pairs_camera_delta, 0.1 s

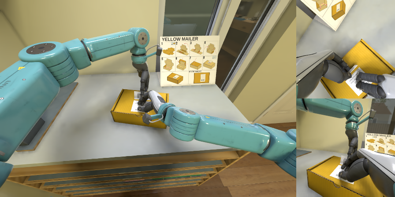R -31 31 472, -63 32 71, 10 -87 48, 9, tips 17 36 124, 21 59 126, 5 60 125. L -23 -26 511, -9 100 -3, -16 -4 -99, 1, tips 15 -38 124, 21 -55 125, 4 -54 126. Base. Head 14 43. Camera 1315, 0 -73 -68

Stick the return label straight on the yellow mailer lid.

R: position x=+0 y=+5 z=+5 rotation rx=-0.5 ry=+0.3 rz=-0.1 grip=+3 thumb thumb_x=-4 thumb_y=-2 thumb_z=+0 index index_x=+0 index_y=+0 index_z=+0 middle middle_x=+0 middle_y=+0 middle_z=+1 | L: position x=-1 y=-1 z=-4 rotation rx=-0.1 ry=+0.0 rz=+0.1 grip=-1 thumb thumb_x=+0 thumb_y=+1 thumb_z=-1 index index_x=+0 index_y=-1 index_z=-1 middle middle_x=+0 middle_y=-1 middle_z=-1 | base forward=+0 left=+0 turn_left=+0.0
